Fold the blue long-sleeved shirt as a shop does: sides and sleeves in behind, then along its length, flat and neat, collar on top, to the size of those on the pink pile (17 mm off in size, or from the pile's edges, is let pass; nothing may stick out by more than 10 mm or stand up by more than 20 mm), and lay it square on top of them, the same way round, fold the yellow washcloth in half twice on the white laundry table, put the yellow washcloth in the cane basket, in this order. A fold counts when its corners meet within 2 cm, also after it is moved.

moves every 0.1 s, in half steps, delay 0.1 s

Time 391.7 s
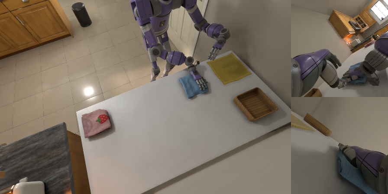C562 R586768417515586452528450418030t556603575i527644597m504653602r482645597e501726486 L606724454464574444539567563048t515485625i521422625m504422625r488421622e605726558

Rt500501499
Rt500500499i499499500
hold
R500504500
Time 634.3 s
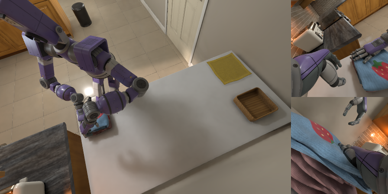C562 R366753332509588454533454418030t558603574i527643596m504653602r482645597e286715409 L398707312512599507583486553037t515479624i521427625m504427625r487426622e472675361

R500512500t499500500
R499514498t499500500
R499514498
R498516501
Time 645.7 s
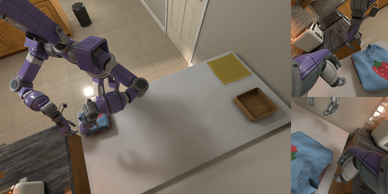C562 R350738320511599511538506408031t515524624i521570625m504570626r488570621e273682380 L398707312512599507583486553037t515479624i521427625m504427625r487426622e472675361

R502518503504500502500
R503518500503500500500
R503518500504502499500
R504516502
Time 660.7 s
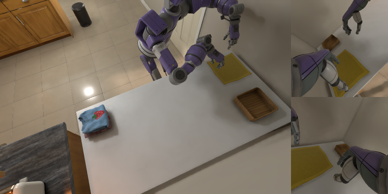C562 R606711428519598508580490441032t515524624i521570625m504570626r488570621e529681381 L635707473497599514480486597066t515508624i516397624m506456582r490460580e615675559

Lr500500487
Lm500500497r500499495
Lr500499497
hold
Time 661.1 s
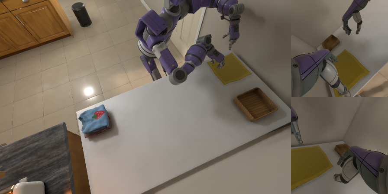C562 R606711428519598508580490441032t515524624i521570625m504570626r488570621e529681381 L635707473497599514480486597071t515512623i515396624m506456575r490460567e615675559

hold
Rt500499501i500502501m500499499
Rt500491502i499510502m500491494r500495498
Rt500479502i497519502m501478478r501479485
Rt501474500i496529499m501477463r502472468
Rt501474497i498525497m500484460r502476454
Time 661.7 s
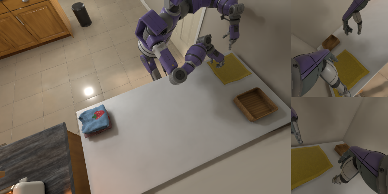C562 R606711428519598508580490441049t515505626i519589628m505550604r489549606e529681381 L635707473497599514480486597071t515512623i515396624m506456574r490460566e615675559

Rt501482496i498517496m501493472r501491461
Ri498507498m501498487
Rt500496499i498502499m501500494r500501492
hold
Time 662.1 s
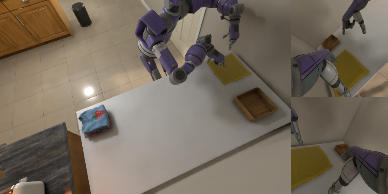C562 R606711428519598508580490441071t515488623i516604624m506544575r490540567e529681381 L635707473497599514480486597071t515512623i515396624m506456574r490460566e615675559

hold
Rr500500499
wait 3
R508504504502504499500t500502501i500501500 L512504496499498498500t500499500i500501500
R514506509503508498500t500503501i500499500 L524510492498498497500t500497501i500502501
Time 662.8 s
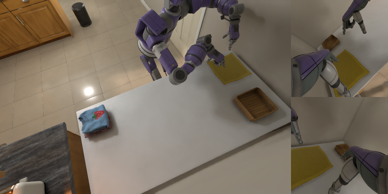C562 R607711428519598508579489440071t515488623i516604624m507544574r490540566e530682382 L636707473498599513479486597070t515512623i515397624m506456574r490460566e615675559

R518508511503510498500t500503501 L530512490498498497500
R520510513503510498500i500498501 L533512490496496495500t500495501i499501500
R521512511503510498500t500503501i499495502 L532516489496496495500t500491502i500505501
R522514513503512498500t500509502i500488502m500500499r500500499 L533518490496496495500t500497500i500502500
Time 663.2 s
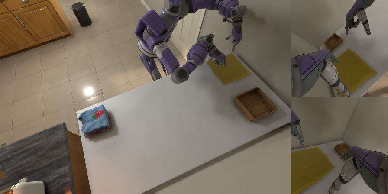C562 R611713431521597509574490434067t515491624i516601625m507544574r490540566e534684386 L643710471500599511477489597062t515506625i515400625m506456574r490460566e615679556

R522516513503512498500t500505500i500496500m499500500r501500500 L533518490495496494500t500495501i500505501
R521518514503512498500t500506502i500497501r500500499 L534522489495496494500t500486502i500515502m500500497r500500497
R521520514505514496500t500516502i500489501m500500498r500501498 L533524487496496495500t500497500i500503500m500500501r501500500
R521522514505514496500t500501499i500505498m500500501r500500501 L533524487495496494500t500495501i500505501m500500499r500500499
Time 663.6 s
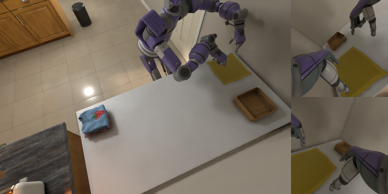C562 R617718434525596510566491425046t515505627i515587628m506544573r490541564e538688392 L651716468504600508473494596048t515497626i515410627m506457573r490460565e615682554

R522524513505514496500i500502498e515510523 L533526490495496494500t500508498i500493498m500500502r500500502
R522524513505514496500t500495498i500507497 L533528490495496494500t500502499i500499499
R521526514505514496500t500501499 L532530489497496492500t500498499i500498499m500500501r500500501
R519528515505514496500t500504500i500497500 L529532488497496492500t500497499i500502499
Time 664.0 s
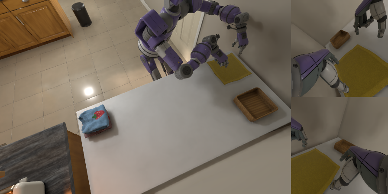C562 R622723438528595511557492418051t515502624i515593625m506544575r490540566e541690398 L659722465509599505470498595051t515498625i515407626m506457574r490460566e615686551

R518528514504514495500t500505500i500495500 L527530489495496494500t500497500i500503500
R518528511504514495500t499505500 L526530491495496494500t500496500i500506500
R520530513503512498500i499496500 L526534491496496495500t500496500i500505500
R518530514503512498500t500504500i500495500 L526534488496496495500t500494500i500507500
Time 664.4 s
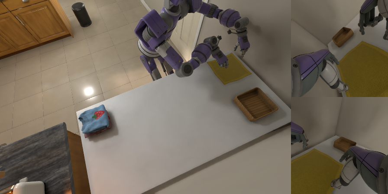C562 R626730440531594510549493413043t515507624i515587626m506544575r490540566e544694405 L665729463512599502467502594043t515494625i515414626m506457574r490460566e614690548

R518532514502510496500t500504500i500495500e512508526 L526536488t500497500i500504500
R518538514502510496500t500504500i500496500e514502522 L524538489498498497500t500495500i500505500
R517538512502510496500t500504500i500495500e513504523 L521538491498498497500t500497500i500505500
R513536510500510497500t500504500i500495500 L518536494498498497500t500495500
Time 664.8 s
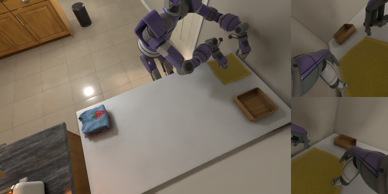C562 R630737443535593509542493410037t515511624i515582626m506544575r490540566e546696410 L669737461514599501466504594036t515489625i515419626m506457574r490460566e613694544

R509536508500508497500i500495500 L514536495496496495500t500497500i500505500
R508536507500508497500t500503500i500495500 L509536496t500497500i500505500
R504534502500506497500t500504500i500496500 L506534498t500497500
R501532502t500504500i500496500 L502534499500500497500t500496500i500504500
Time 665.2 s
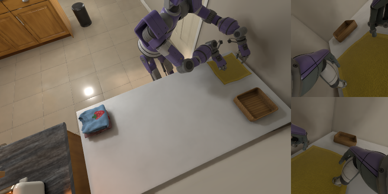C562 R632745444537593507537493407030t515515624i515576626m506544575r490540566e547699415 L672744460516599499464506593030t515486625i515425626m506457574r490460566e612697541

R500530500t500504500 L499532498t500496500
R500526500i500497500 L500526500t500495500
R500516500t501511498i501488498m500500498r500500498 L500516500t500493499i500508499m500500499r500500499
Rt500502500i499499500m501500500r500500499 Lt500498500i499500500m500499500r500501500
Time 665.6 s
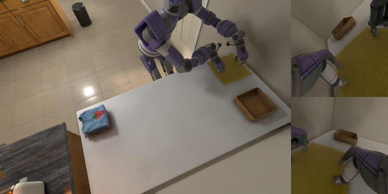C562 R632750444537593508537493407018t515523624i516568625m506544574r490540565e546701417 L672750460517599500464507593020t515479624i515430625m506457574r490460566e610699540

Ri499502500 L500500500i500499500m500500501r500501500
Rm500500501r500500501 Lt500501500m500500501r500500501
Lr500499500
R500506500500502500500 L500504500498498501500
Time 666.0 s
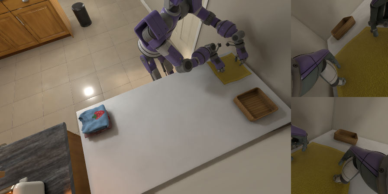C562 R632750444537593507537493407023t515521624i515573625m506544574r490540566e546701417 L672750460517599499464507593022t515479624i515427625m506456575r490460566e610699540

R500510500 L500510500
R500512500e503498500 L500512500
R502512499502500499500 L500512500
hold
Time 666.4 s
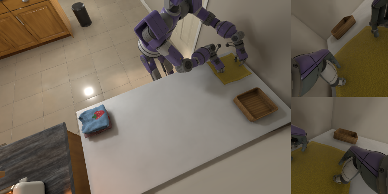C562 R632752444538592508536493407023t515521624i515573625m506544574r490540566e546701417 L672752460517599499463507593022t515479624i515427625m506456575r490460566e610700540

hold
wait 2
R500502500 L502502499
R500504500 L502504499
R503506500 L500506500
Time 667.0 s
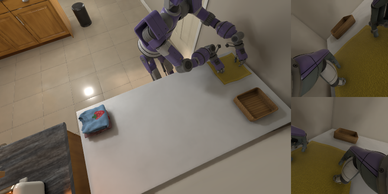C562 R632753444538592508536493407023t515520624i515573625m506544574r490540566e546701418 L672753460517599499463507593022t515479624i515427625m506456575r490459566e610700539

R503506500 L500506500
R503508500
Lt500501500
L502506499
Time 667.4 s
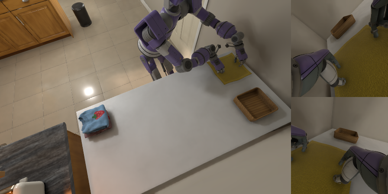C562 R632753444538592508536494407022t515521624i515573625m506544574r490540566e546701418 L672753460517599499463507593022t515479624i515427625m506456575r490459566e610700539

hold
hold
L501506502
hold
Rt499499500 Lt501500501
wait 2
R500504500
hold
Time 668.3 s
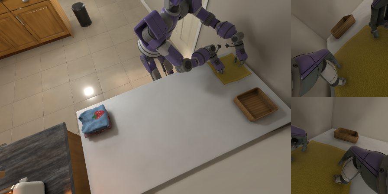C562 R632753444538592508536494407022t516521624i515573625m506544574r490540566e546701418 L672753460517599499463507593022t515479625i515427625m506456575r490459566e610700539

hold
L500508500
R503506500501500502500t498499501 L502508499501500502500
R503506500502500503500 L502506499504500502500
R502506499502500503500 L500506500507500502500
R502506499503500500500 L500506500507500502500
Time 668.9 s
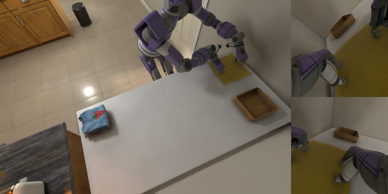C562 R632753444536593510536496407022t515521625i515573625m506544574r490540566e546701418 L672753460516599503463503593022t515479625i515427625m506456575r490459566e611700538

L500506500t500501500
Rt499498500 L500506500
R500506500498500501500
L501508502t500501500
R500508500
Rt499498500 L500506500
Li499500500
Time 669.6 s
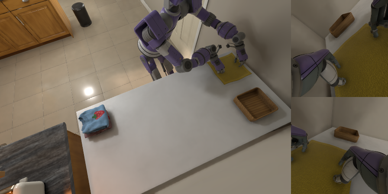C562 R632753444537592511536497407023t515521624i515573625m506544574r490540566e546701418 L672753459515599504463502593023t515479624i515427625m506456575r490459566e611700537

Ri500501500 Lt499501500
Rt499498500 L501508502
hold
L501506502
R501506502t499498500
hold
Li500499500
Lt500501500
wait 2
Li500499500
Rt500501500i500498500 Lt500499500i500501500
Rt501509499i501490499m500500499r500500499 Lt501492499i501508499m500500499r500500499
R500508500t502521495i503479495m500500497r500500497 L501508502t501483496i502517496m500500497r500500497
Rt502528492i503473491 Lt502477494i503523494
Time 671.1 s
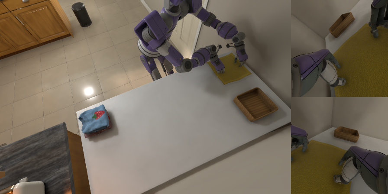C562 R632754444536592511536497407016t516525624i516568625m506544574r490540566e546701418 L672753460515599504463502593018t515476624i515431625m506457574r490459566e611700537

Rt501518495i502484495m500500497r500500497 L500506500t502485496i502514496m500500497r500500497
Rt499505500i500497500m500500497r500500497 Lt500496500i500503500m500500497r500500497
R503504500t499501500i500500501m500500497r500500497 Lt500501501i499498502m500500497
R503506500t499500501i499501501m500500497r500500497 L500506500t500502502i499496502m500500497r500500497
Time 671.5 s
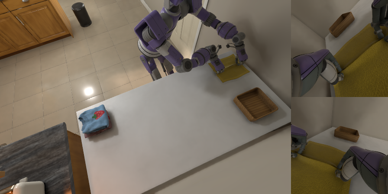C562 R632754444537592510536496407000t517537622i517556622m506544570r490540562e546701418 L672754460515599504463502593000t515464621i517443622m506456570r490459561e611700537

Rt499498501i499502501m500500497r500500497 L500508500t500503502m500500497r500499497
Rt499497501i499503501m500500497r500501498 Lm500500497r500499498
Rt499497501 Lt500503501i499498501m500500499r500499500
Rt499495501i499504501m500500501r500501502 Lt500505501i499496501m500500501r500500502
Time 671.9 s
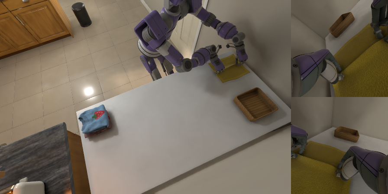C562 R633754444537592510536496407000t516536622i516559623m506544566r490541558e546701418 L672754460515599504463502593001t515464623i516441624m507456566r490458559e611700537

Rt499491502i499508502m500501504r500500505 Lt500509502i499492502m500499504r500501505
Rt499488502i499510502m500500504r500499506 Lt500511502i499490502m500500505r500501507
Rt499488502i499510502r500499506 L500506500t500510501i499491501m500500503
Rt498489502i499508501m500500502 Lt500510501i499492501m500500502
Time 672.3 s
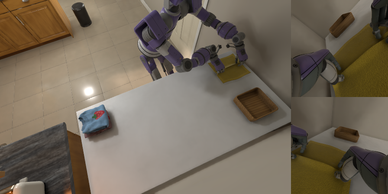C562 R633754444537592510536496407011t517529623i516566625m506544570r490540564e546701418 L672753460515599504463502593012t514472624i515434625m507456571r490460565e611700537

Rt498491501i499507500m500500502 Lt501508501i500493501m500500502
Rt497492501i499506500m500500502 Lt501506501
Rt497494501i499503501m500500502 Lt501501500i500498500m499500502
Rt499504500i501496500m500500502r500500499 Lt501493499i500506499r500500499
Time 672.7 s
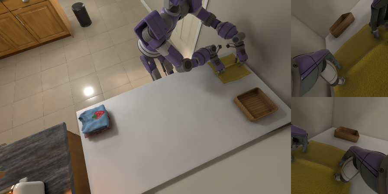C562 R633754444537592510536496407018t516525624i515571626m507544572r490540566e546701418 L672753459515599504463502593019t514477624i515430625m506456573r490459566e611700537

Rt500517496i502483496m500500499r500500497 Lt502486497i502513497m500500498r500500497
Rt501528491i504473491m500500497 Lt503478494i503521494m500500497
Rt502528490i504474490r500500497 Lt503473490i504526490m500500497r500500497
R500504500t500517494i502486495m500500497r500500497 Lt502479492i503520492m500500497r500500497
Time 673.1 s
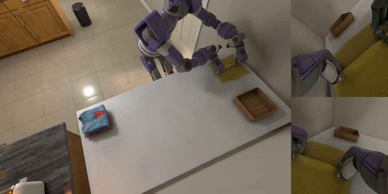C562 R633754444537593510536496407000t517538621i517557622m507544570r490540563e546701418 L672754460515599504463502593000t516462621i517444622m506456571r490459563e611700537

R500504500t500511496i501491497m500500497r500500497 Lt501486495i502512496m500500497
Rt499506498i500495499m500500497r500500497 Lt501491498i501507498m500500497r500500497
R500508500t499504499i500497500m500500497r500500497 L500506500t500495499i500504499m500500497r500500497
Rt498501500i499499500m500500497 L500508500t500498500i500502500m500500497
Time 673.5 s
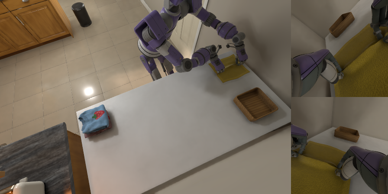C562 R633754444537592510536496407000t517539622i517557623m507544567r490540559e546701418 L672754459515599504463502593000t516461622i516444623m506456567r490459559e611700537

Rt498499501i499501501m500500497r500501498 Lt500500501i500500501m500500497r500499497
Rt498499501i499502501m500500499 Lt500501501i500499501m500499498r500499499
R500508500t498498501i499502501m500500501r499502500 Lt500502501i500498501
Rt498496501i499503501m500500502r500500502 L500508503t499503501i499497501m500500502r500500502
Rt498493501i499505501m500500504r500499506 Lt499506501i499495501m500502504r500501506
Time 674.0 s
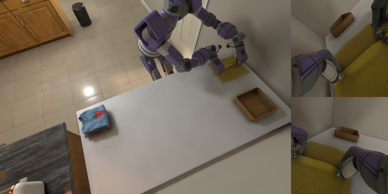C562 R633754444537592510536496407000t517538623i516559624m507544565r490542558e546701418 L672754459515599503463502593000t516463623i516442624m506455565r490458558e611700537

Rt498492502i499506502m499500508 Lt500508501i499494501m500501508r500502507
R500508500t498492502r500499506 L500506500t500508501i499494501m500500504r500501506
Rt498491502i499506502 Lt500507502i499494502m500500503
Rt498493501i499503501m500500502 L500508500t500503501i499497501m500500504r500500502
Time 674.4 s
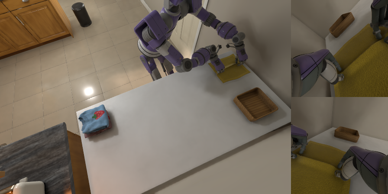C562 R633754444537592510536496407004t516534624i516562625m506544573r490540565e546701418 L672753460515599504463502593007t515469624i515438625m506457571r490460565e611700537

Ri499503501 Lt501495499i501504499m500500503r500499500
R499508498t498498501i500500501m500500501 Lt502485496i502513496m500499499r500500497
Rt499507498i501493498m500500499r500500499 Lt503475491i504523491m500500497
Rt501518495i503483494m500500497r500500497 L500506500t504471487i505527487m500500497r500500497
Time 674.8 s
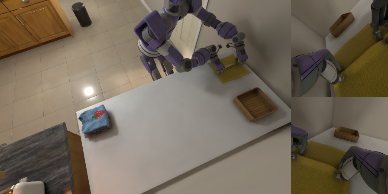C562 R633754444537592510536496407006t516532624i516562626m506544574r490540566e546701418 L672754460515599504463502593000t515462622i516443623m507456572r490460564e611700537

Rt501524491i504477490 Lt503476489i504523489m500500497r500500497
Rt501522491i503480491m500500497r500500497 Lt503474488i505524488m500500497
Rt502525488i504476487m500500497r500500497 Lt503473487i505525487m500500497r500500497
R501506502t501524489i501477488m500500497 L498508501t502475488i504524488m500500497r500499497
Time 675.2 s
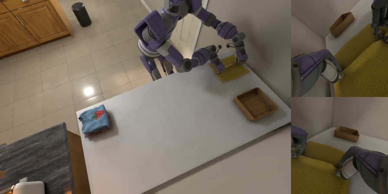C562 R632754444537592510536496407000t518539622i522556624m506544570r490540562e546701418 L672754459515599504463502593000t516461622i517444623m507456568r490460561e611700537

R503506500t500522490i499478489m500500497r500500497 Lt502479491i504521491m500500497
Rt502520492i502480491m500500497r500501497 Lt502483493i503517493m500500497r500499498
R499508498t502517493i503482492m500500497 Lt501486495i502514495m500500497r500499498
Rt502519492i502480491m500500497r500501498 Lt502484494i503516494m500499498
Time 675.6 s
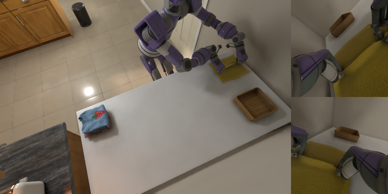C562 R633754444537592510536496407000t517540622i519556624m506544566r490541559e546701418 L672754459515599503463503593000t516461623i516444624m507456565r490458558e611700537

Rt501522490i500477489r500501498 Lt502481492i503518492m500499498r500499499
Rt501526487i500473486m500501498 Lt502476490i504522490
Rt503529485i504470483r500501499 Lt504469485i506529484
R499510498t504530485i505469483r500501499 L501506502t504468484i506530483
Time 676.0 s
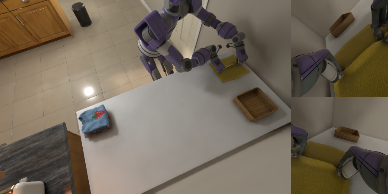C562 R633754444537592510536496407000t515540622i517556624m506545563r490542556e546701418 L672753460515599503463503593000t516461623i516444624m507455563r490457556e611700537

Rt504531484 Lt504468483i506531482
L500508500t504467483
Ri506468482
R499508498
Li506532482
R499510498t505532484
hold
Rt505532483 Lt504467482
Ri507467481
Rt505532483
L500506500
R499506498 L500502500
R499500498 L501500502i507532481
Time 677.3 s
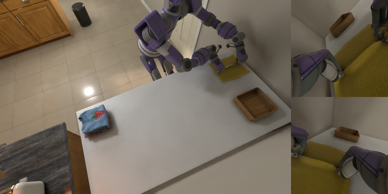C562 R633754444537592510536496407000t515540623i516556625m506545563r490543556e546701418 L672753460515599504463502593000t516460623i517444625m507455563r490457556e611700537

R498496497 L501494502
R499490498501500502500 L501490502
R500486500501500502500 L500486500497500500500
R500484500 L500486500
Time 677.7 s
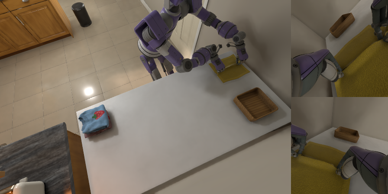C562 R633751444536593511536497407000t514540623i516556625m506545563r490543556e546701418 L672751460515599503463503593000t516460623i516445624m507455562r490457556e611699538

R499484498 L500486500
R499482498 L500482500500502500500
R498478501498500501500 L500480500
R498476501 L501478502
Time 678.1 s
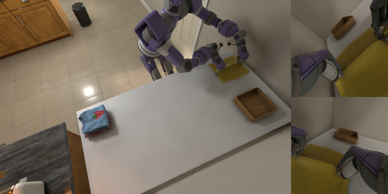C562 R632748444536593510536497407000t514540623i516556625m506545563r490543556e546700417 L672747460515599502464503593000t516460623i516445624m507455562r490457556e612698539

R500474500 L501474502
R499472498e506488491 L500472500
R499472498e507484490 L500470500499500498500
R500470500e510478487 L500470500
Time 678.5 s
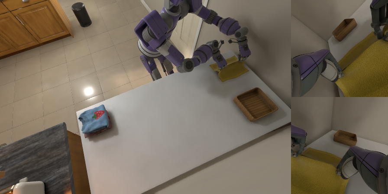C562 R632741444536593510536496407000t514540623i516556625m506545563r490543556e547697415 L672741460516599502464504593000t516460623i516445624m507455562r490457556e613696540

R498470501497500500500e515474483 L498470501498500501500
R498472501e512478486 L500470500
R499472498 L500470500
R499468498 L500468500499500498500
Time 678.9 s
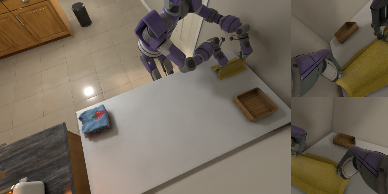C562 R632735444536593509536495407000t514540623i516556625m506545563r490543556e550693412 L672734460516599501464505593000t516460623i516445624m507455562r490457556e614693542

R497470500 L499472498
R497468500498502501500e510476490 L498470497498500501500
R496468495e516466485 L498468497
R495470496498500501500e510472487 L496470495498502501500
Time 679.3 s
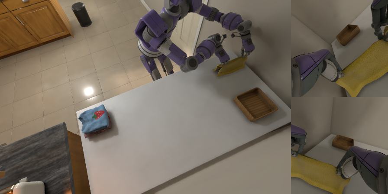C562 R632728443536593508535495407000t514540623i516556625m506545563r490543556e552688410 L671727459516599500464505593000t516460623i516445624m507455562r490457556e616691542

R494476495498500501500e504486492 L495476494
R494480495498502501500e502490493 L494480492498502501500
R491488492497504502500e504490492 L493490490497502502500
R490492490497504502500e503488490 L492492486497504502500
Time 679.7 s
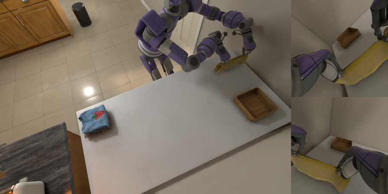C562 R630723442535594506534493406000t514540623i516556625m506545563r490543556e553685408 L670723457515599498466507594000t516460623i516445624m507455562r490457556e617691542

R485496487497506502500e500486487 L487494482497506502500
R481494482497506502500e498486484 L483494478498506501500
R476496478497506502500e493492480 L479496473498506501500
R472496476497506502500 L476496468497506502500
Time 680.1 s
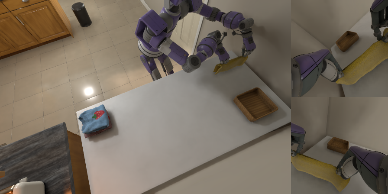C562 R626722438534594502530492405000t514540623i516556625m506545563r490543556e552682405 L666722452513599496470508595000t516460623i516444624m507455562r490457556e617691539

R471496472497508502500 L473496465497506502500
R471496472497506502500 L474496462497506502500
R481500482500504503500 L482498476
L494500492
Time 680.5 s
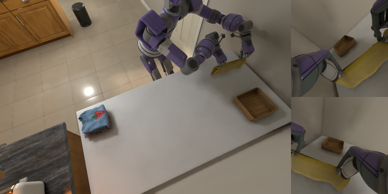C562 R620721433532595500526491404000t514540623i516556625m506545563r490543556e549683401 L661721445511599494473509596000t516460623i516444624m507455562r490457556e617693535

hold
R500500503
hold
hold
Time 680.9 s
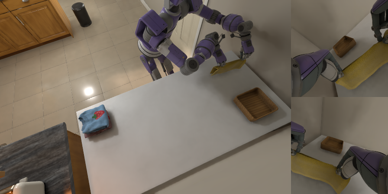C562 R620721433532595500526491404000t514540623i516556625m506545563r490543556e549683401 L661721445511599493473509596000t516460623i516444624m507455562r490457556e617693535

hold
R485494487497502500500 L487496482497504500500
R469488473494504499500 L472492463496508501500
R463490465494506499500e479494469 L465492454496508501500
